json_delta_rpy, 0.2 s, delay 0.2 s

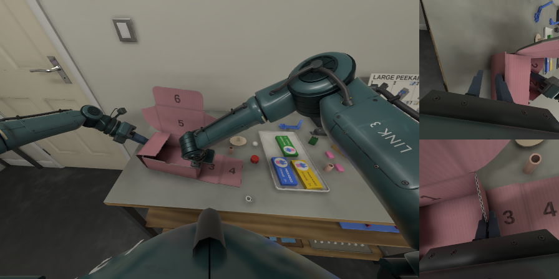R 479 28 24, 46 -11 -88, -24 -97 -1, 2. L 553 280 57, 17 -64 -75, -41 -74 54, 28. Base. Head 0 43. Camera 111 0 485, 73 0 -68, 0 -100 0

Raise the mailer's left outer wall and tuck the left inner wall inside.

{"right": {"grip": 0.00}, "left": {"position": {"x": -1.4, "y": -7.0, "z": 12.6}, "rotation": {"roll": -0.5, "pitch": -2.3, "yaw": 0.0}}}
